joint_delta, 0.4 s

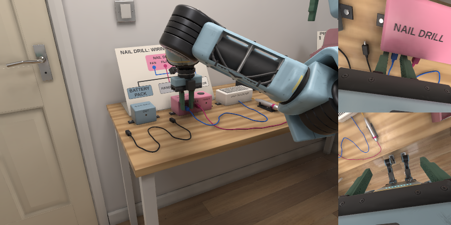R joints 170 12 -80 75 -52 115 -105, 430 -38 1129, 0 0 -100, 0 -100 0, 110. L joints -3 127 30 93 118 -73 31, 544 424 826, 0 0 -100, 17 -99 0, 26. Torso joints 227. Base. Camera -227 654 1132, 91 -18 -38, -22 -97 -5

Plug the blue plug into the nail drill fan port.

R500500500500500500500500 L497502501496501500498474 B500500500
